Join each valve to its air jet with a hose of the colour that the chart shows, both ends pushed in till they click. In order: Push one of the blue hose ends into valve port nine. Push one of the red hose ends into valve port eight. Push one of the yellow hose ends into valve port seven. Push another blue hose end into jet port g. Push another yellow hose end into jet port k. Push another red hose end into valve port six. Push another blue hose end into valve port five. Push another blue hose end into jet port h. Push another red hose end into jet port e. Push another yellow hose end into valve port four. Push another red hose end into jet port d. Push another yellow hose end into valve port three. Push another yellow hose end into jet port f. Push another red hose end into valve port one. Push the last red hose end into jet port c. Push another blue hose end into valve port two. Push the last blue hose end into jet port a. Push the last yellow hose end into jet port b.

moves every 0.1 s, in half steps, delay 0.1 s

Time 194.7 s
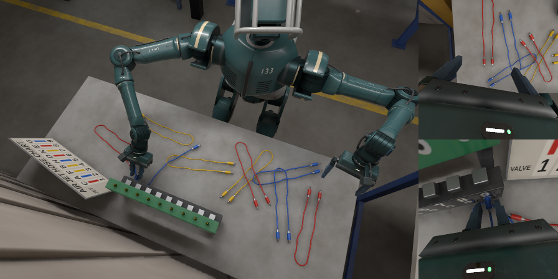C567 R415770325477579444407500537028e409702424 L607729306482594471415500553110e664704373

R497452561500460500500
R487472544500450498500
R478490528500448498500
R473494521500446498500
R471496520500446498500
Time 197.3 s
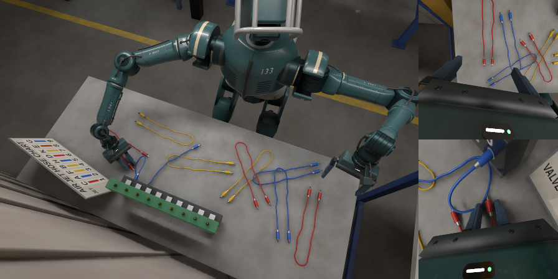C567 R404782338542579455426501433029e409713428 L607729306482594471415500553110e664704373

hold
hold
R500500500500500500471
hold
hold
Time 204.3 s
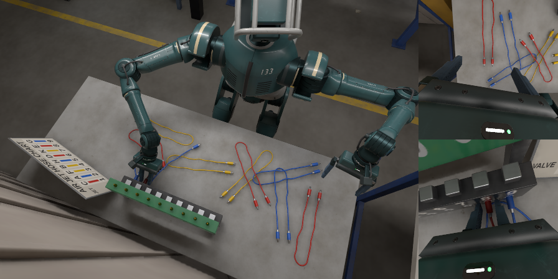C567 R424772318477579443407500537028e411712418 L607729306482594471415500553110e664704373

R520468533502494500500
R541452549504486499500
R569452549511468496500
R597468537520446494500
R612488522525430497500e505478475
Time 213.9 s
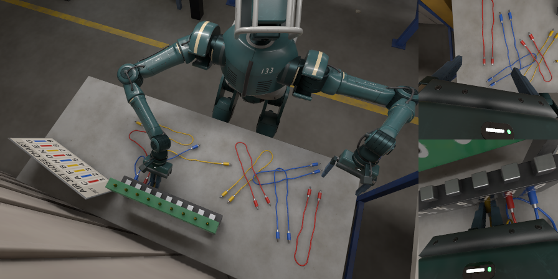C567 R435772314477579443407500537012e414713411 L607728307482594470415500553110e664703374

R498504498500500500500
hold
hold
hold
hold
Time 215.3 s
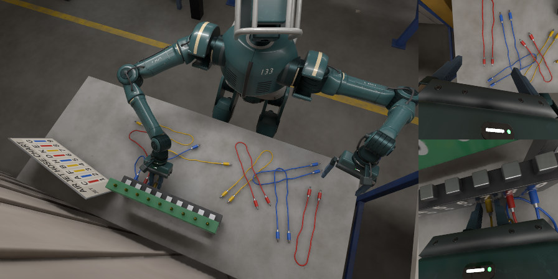C567 R435772314477579443407500537029e414713411 L607729306482594471415500553110e664703374

R501494506
R506484518
R518466539502490498500
R532448562507474497500
R542452570513454497500
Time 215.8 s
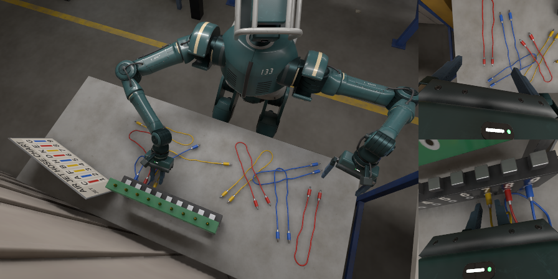C567 R438767320481580443405500532029e413712415 L607729306482594471415500553110e664703374

R546472563519434498500
R545488550521422498500e491474533
R542496544522416501500
R540498543518416502500
R538500543514414503500
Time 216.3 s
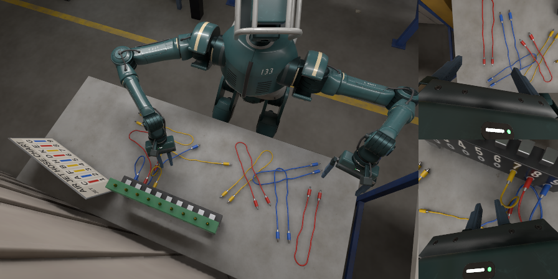C567 R449761335514589456405500468029e409705426 L607729306482594471415500553110e664703374

R536500542509414504500
R536500540504414501500
R536500540501414496500
R534498542497416493500
R534498544496416489500e502506490
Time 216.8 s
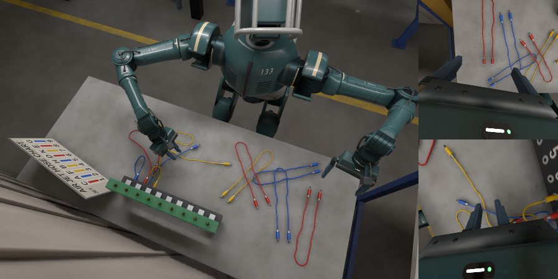C567 R459761346538590482455501411029e409706426 L607729306482594471415500553110e664703374

R534498544495416483500e506508479
R534504544498416479500e508514471 Le500500500
R535512546502416480500
R530532541503430484500
R526556530502454488500
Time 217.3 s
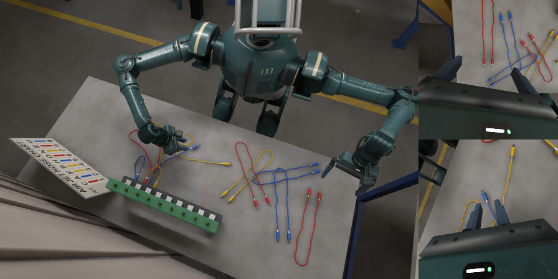C567 R468763358553583517530500405029e411709420 L607729306482594471415500553110e664703374

R518566520503476495500
R511550508
R504528501
hold
hold
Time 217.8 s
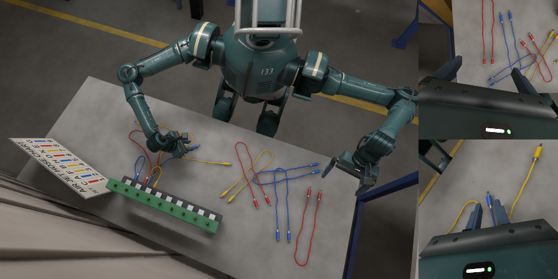C567 R472775361553581527544501410029e413716415 L607729306482594471415500553110e664703374

R500500500
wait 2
R506506501497498504500
R511514504494498507500
R517524506494498511500
R519532508494498511500
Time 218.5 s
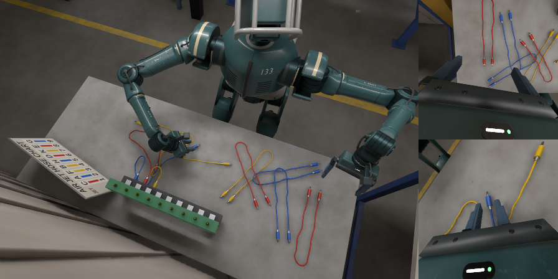C567 R473776362550583525545500411029e413716415 L607729306482594471415500553110e664703374

R515528507
R507520504
R504510501
hold
hold
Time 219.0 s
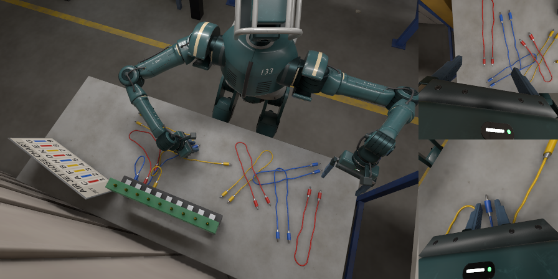C567 R476783363546586523546500411029e414718414 L607729306482594471415500553110e664703374

hold
R500500500500500500471
hold
hold
hold
hold
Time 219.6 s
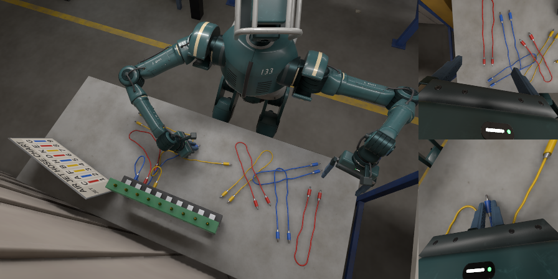C567 R476783363546586523546500411013e414718414 L607729306482594471415500553110e664703374

hold
R496492497
R493476494
R485448483500504502500e496472497
R474416468499512504500e494458499
R464408456499534506500e489456512
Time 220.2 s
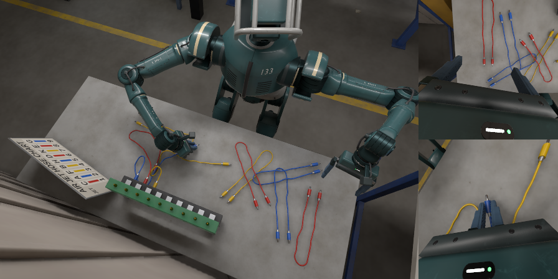C567 R475777361546586523545500411013e413715414 L607729306482594471415500553110e664703374

R461426451498562510500e486464528
R460448447498580512500e487470532
R462464449499584514500e487474532
R461474453499584512500e493476523
R460478455502586511500
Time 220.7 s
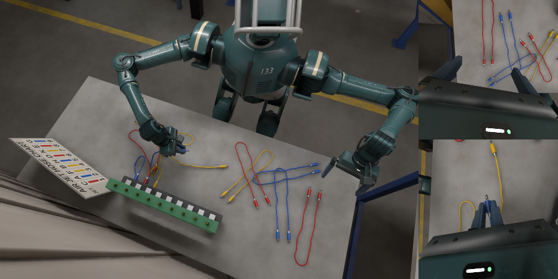C567 R464759349543590496490500400013e410706420 L607729306482594471415500553110e664703374

R460476455501588506500
R460480457500586502500
R462478457496586497500
R460476457493588496500
R458476456489586496500
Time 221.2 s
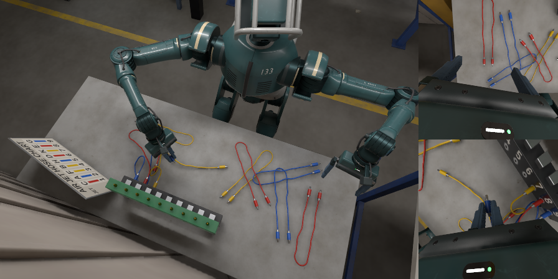C567 R454753337525591468422500437013e409702423 L607729306482594471415500553110e664703374

R458474456485586495500e500486500
R457474454480586498500e505484485
R453476449479584502500
R451484441483572503500
R453496433487554501500
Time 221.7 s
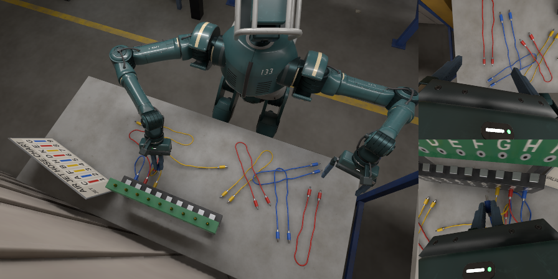C567 R442746324493584447401499511013e410699420 L607729307482594471415500553110e664704373

R464506437491532502500
R477508454496514501500
R489506475
R496504491
R498502498
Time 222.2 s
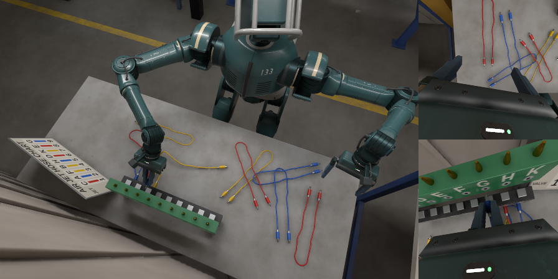C567 R434746311478580445407500537013e414700409 L607729306482594471415500553110e664704373

hold
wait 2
R500500498
R497498495
R496498491
R494498489
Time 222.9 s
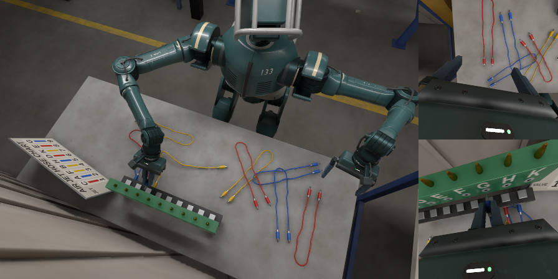C567 R434747310478580445407500537013e415700409 L607729306482594471415500553110e664704373

R494500489
R496500489
R496500489
R496500489
R496500489
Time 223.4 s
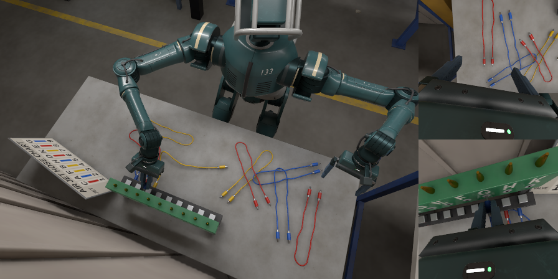C567 R432746307478581445407500537013e415700407 L607729306482594471415500553110e664704373

R495498487498500502500
R494498482
R493498484496500501500
R492498482
R490498478
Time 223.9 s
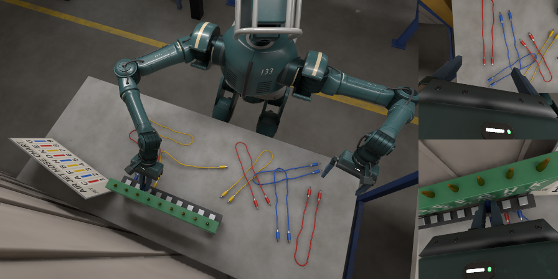C567 R432746306478581445407500537013e416700406 L607729307482594471415500553110e664704373

R489498475493500503500
R490498478
R489498473
R486498468
R499504496500500500500
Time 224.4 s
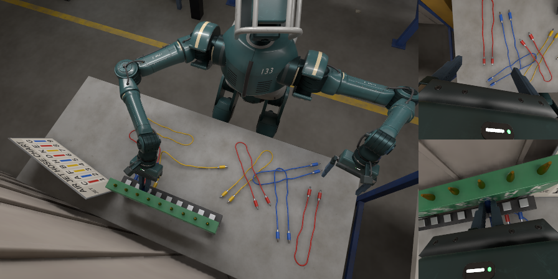C567 R431747304478581446407500537013e417700404 L607728307482594470415501553110e664704373

hold
hold
hold
hold
hold
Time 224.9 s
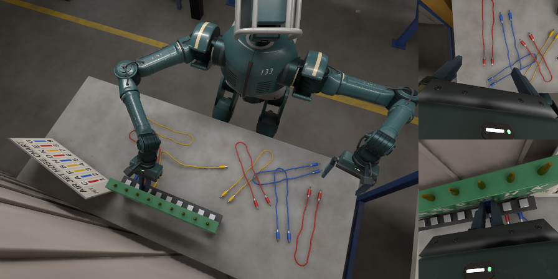C567 R431747304478581446407500537013e417700404 L607729307482594471415500553110e664704373

R500504498
R502504500
hold
hold
R502504502502500500515
hold
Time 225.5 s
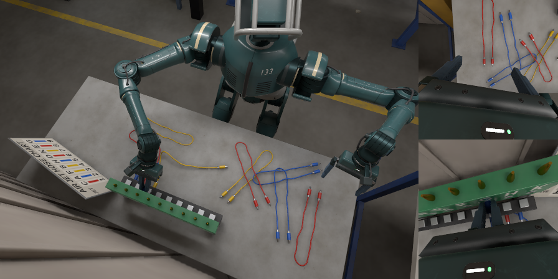C567 R431747304478581445407500537013e417701405 L607729306482594471415500553110e664704373

hold
hold
R500498500
R504488511
R511476527500498498500
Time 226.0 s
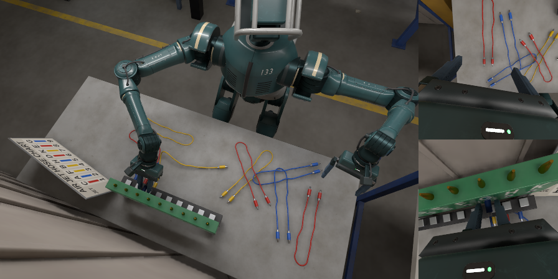C567 R431747305478581446407499537028e417701405 L607729306482594471415500553110e664704373

R516468561503492496500
R518470590507484497500
R510492608513472497500
R502522617520462494500
R496544618524456495500e479506598
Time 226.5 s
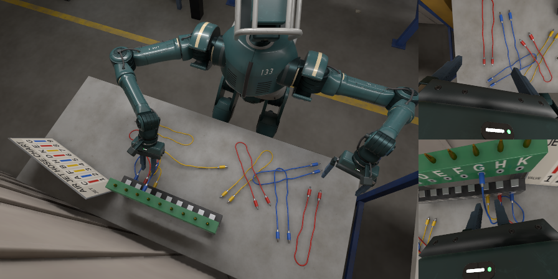C567 R435742326488585449403499522028e411699419 L607729306482594471415500553110e664704373

R494552617525452497500
R492556615525452499500
R491562612525454499500
R490568606524454501500
R492576596522458505500
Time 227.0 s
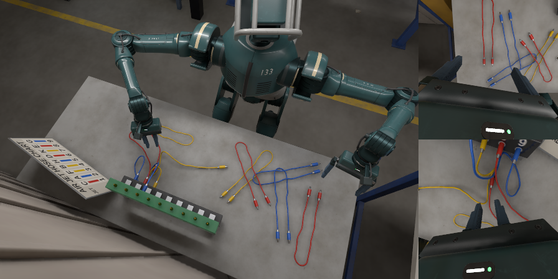C567 R433757356507594467402500480028e407702444 L607729306482594471415500553110e664704373

R496582567516470503500
R500580531510484502500
R501564506
R501538496
R500518498
